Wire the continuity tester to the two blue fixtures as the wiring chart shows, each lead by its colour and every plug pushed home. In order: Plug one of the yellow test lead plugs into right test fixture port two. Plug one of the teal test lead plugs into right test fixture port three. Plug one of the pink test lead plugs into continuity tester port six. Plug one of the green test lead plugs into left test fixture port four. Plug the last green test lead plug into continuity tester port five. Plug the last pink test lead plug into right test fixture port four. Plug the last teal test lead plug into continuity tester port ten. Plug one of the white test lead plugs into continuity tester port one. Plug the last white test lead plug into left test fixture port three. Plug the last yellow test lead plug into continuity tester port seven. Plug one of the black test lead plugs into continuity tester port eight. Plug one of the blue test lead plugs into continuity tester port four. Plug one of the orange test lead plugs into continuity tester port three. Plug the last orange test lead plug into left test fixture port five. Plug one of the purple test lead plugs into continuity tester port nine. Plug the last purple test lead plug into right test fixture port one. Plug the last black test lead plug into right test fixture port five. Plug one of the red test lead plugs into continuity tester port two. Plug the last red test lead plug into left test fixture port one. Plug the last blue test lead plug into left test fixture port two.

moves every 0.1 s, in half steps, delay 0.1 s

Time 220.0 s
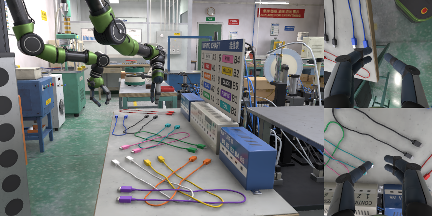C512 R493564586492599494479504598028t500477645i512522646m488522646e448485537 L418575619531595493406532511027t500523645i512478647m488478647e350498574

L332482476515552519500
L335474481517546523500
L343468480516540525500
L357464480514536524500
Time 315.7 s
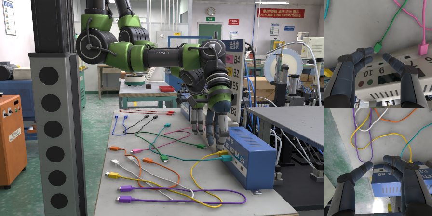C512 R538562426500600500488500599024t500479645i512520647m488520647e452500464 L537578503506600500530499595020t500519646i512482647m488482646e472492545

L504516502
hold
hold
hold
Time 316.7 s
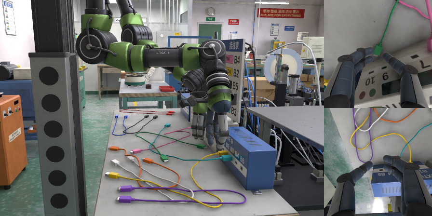C512 R538562427500600500488500599024t500479645i512520647m488520647e452500464 L538582503501600499542500591020t500519646i512482647m488482646e474491543

hold
hold
hold
hold
L498518500500492500500t500505500i500494500m500495500
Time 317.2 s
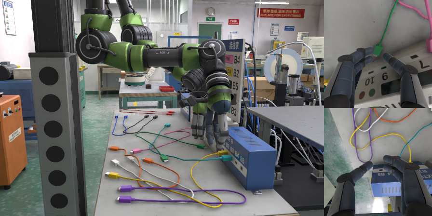C512 R538562427500600500488500599024t500479645i512520647m488520647e452500464 L538582503501600499542500591020t500519646i512482647m488482646e474491544

L498534498502486502500
L498546498502486502500
L498544500
L498538502
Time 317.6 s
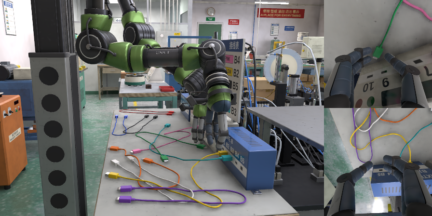C512 R538562427500600500488500599024t500479645i512520647m488520647e452500464 L538587503500600500536500593030t500524646i512477647m488477647e480487538

L498528502
L498516502
hold
hold
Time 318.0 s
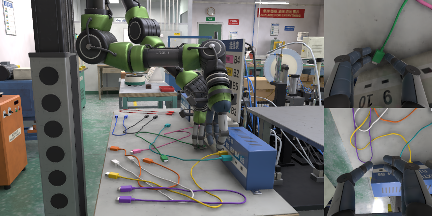C512 R538562427500600500488500599024t500479645i512520647m488520647e452500464 L538591503500600500535500594030t500524646i512476647m488477647e483484535

Lt500501500
R500498502
hold
Rt500498500i500502500m500502500 Lt500496500i500504500m500503500
L498500504498502500500t500495500i500505500m500504500
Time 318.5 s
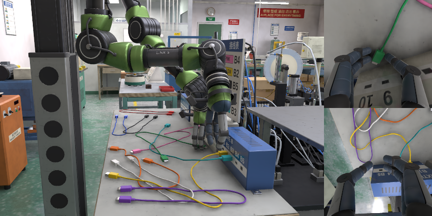C512 R538562427500600500488500599024t500479645i512520647m488520647e452500464 L538591503500600500535500594030t500524645i512477646m488477646e483484535

Lm500504500
Lt500495500i500505500m500504500
Lt500495500i500505500m500504500
Lt500495500i500505500m500505500
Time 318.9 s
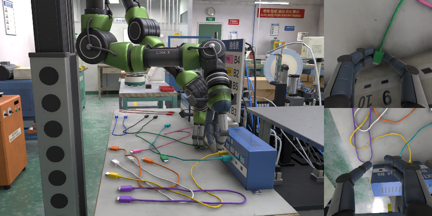C512 R538562427500600500488500599027t500477645i512522647m488522647e452500464 L538591503500600500536500593021t500520646i512482646m488481647e482485536

Lt500500499i500505500m500499500
Lt500494498i500504499m500504499
R498498504500502498500 Lt500482493i500512495m500513495
R491500511500514496500 L498494502t500472486i500519491m500521491
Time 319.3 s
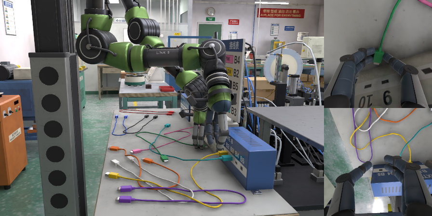C512 R538562427501600500489500599028t500477645i512522647m488522647e452500464 L538591503500600500536500593016t500518645i512485647m488483646e482485536

R479502522503528494500 L496486502t500471484i500522489m500523489
R466504532505550491500 L490474503500504500500t500472485i500523489m500524490
R451506542507570489500 L477460505500506500500t500474486m500524489
R437506555510586487500 L456440511500508498500
